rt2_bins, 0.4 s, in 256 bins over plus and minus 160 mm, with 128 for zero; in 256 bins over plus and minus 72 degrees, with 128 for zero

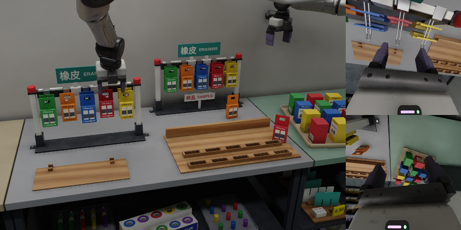R 430 -329 1155, 0 1 -100, 7 -100 -1, 94. L 352 487 1102, 34 -7 -94, -22 -98 -1, 66. Base. Camera -835 868 1583, 80 -42 -43, -46 -89 0

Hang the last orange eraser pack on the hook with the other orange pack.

0 128 128 128 128 128 128 0 114 38 119 128 128 130 76 128 128 128
